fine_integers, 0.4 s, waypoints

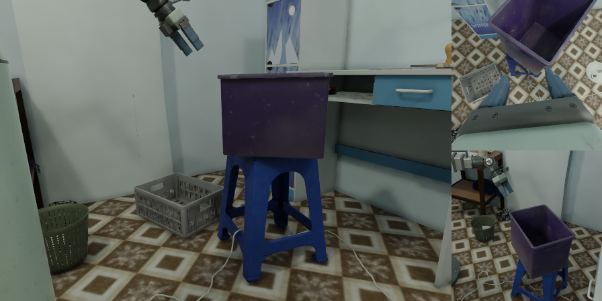R 252 -639 834, -13 -60 -79, -99 3 14, 74. Camera -677 -149 758, 81 -53 -26, -55 -83 -2
25238,-63941,83360,18169,-17830,4690,7352

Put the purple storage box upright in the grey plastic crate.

14617,-70299,83148,16088,-23004,5483,6100
